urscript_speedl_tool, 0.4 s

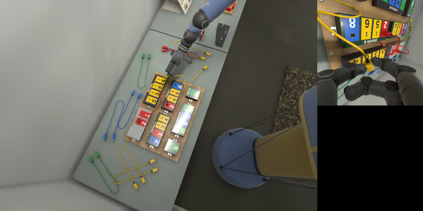R 3 1034 537, -48 69 -55, -25 -70 -67, 0, tips 0 -18 165, 15 11 175, -15 -26 118. Base. Camera 2005, -5 95 32, 100 5 0

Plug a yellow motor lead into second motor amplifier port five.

speedl(in_tool([-0.035, -0.055, 0.025, 0.09, 0.07, -1.02]), a=5)
rq_move(255)
set_thumb([0.000, 0.000, 0.000])
set_index([0.000, 0.000, 0.000])
set_middle([0.000, 0.000, 0.000])
set_base([0.000, 0.000, 0.000])
